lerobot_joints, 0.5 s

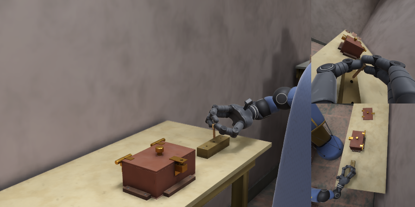R joints 74 39 -83 81 -28 64 118, 822 4 102, -34 94 -4, 82 32 47, 0, tips 0 -12 157, 15 4 157, -15 13 161. Torso joints 572. Base. Camera -452 551 562, 93 -25 -26, -26 -97 -2
{"j1.pos": 74.5, "j2.pos": 38.8, "j3.pos": -82.7, "j4.pos": 81.5, "j5.pos": -28.1, "j6.pos": 64.1, "j7.pos": 117.7, "grip.pos": 0, "thumb_x.pos": 0.0, "thumb_y.pos": -12.3, "thumb_z.pos": 157.5, "index_x.pos": 15.2, "index_y.pos": 4.2, "index_z.pos": 157.4, "middle_x.pos": -15.2, "middle_y.pos": 12.6, "middle_z.pos": 160.7, "t1.pos": 572.5, "forward.pos": 0.0, "left.pos": 0.0, "turn_left.pos": 0.0}

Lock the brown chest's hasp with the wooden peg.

{"j1.pos": 74.1, "j2.pos": 39.6, "j3.pos": -79.4, "j4.pos": 91.3, "j5.pos": -26.2, "j6.pos": 57.9, "j7.pos": 122.4, "grip.pos": 0, "thumb_x.pos": 0.0, "thumb_y.pos": -8.2, "thumb_z.pos": 156.5, "index_x.pos": 15.2, "index_y.pos": 3.2, "index_z.pos": 157.4, "middle_x.pos": -15.2, "middle_y.pos": 1.6, "middle_z.pos": 154.7, "t1.pos": 572.9, "forward.pos": 0.0, "left.pos": -0.1, "turn_left.pos": 0.0}
